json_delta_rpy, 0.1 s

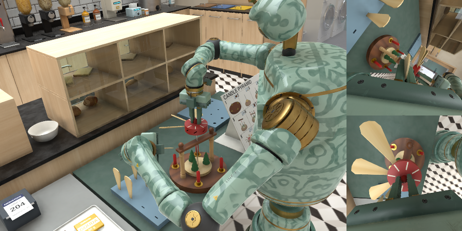R 361 -99 267, 0 -1 -100, -98 22 -1, 17. L 465 65 232, 0 -84 -54, 12 -54 83, 2. Base. Camera 129 901 853, 27 -84 -48, -96 -27 -7

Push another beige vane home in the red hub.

{"right": {"grip": 0.00}, "left": {"position": {"x": -3.7, "y": -8.5, "z": 2.1}, "rotation": {"roll": -2.0, "pitch": 3.5, "yaw": -0.4}, "grip": 0.00}}
